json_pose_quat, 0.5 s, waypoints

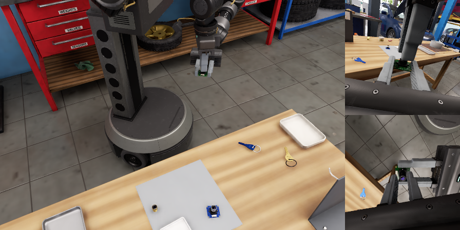R 420 -321 884, 0 0 -100, -38 93 0, 19. L 419 -318 853, 16 -99 0, -99 -16 0, 31. Camera 601 -1041 1393, -27 65 -71, 94 35 -4
{"right": {"position": [0.420, -0.321, 0.884], "rotation": [0.001, 0.191, -0.982, -0.001], "gripper": 0.019}, "left": {"position": [0.419, -0.318, 0.853], "rotation": [0.460, 0.537, -0.458, 0.539], "gripper": 0.031}}

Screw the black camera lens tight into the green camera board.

{"right": {"rotation": [0.001, 0.691, -0.723, 0.000]}, "left": {"rotation": [0.460, 0.536, -0.458, 0.539], "gripper": 0.026}}
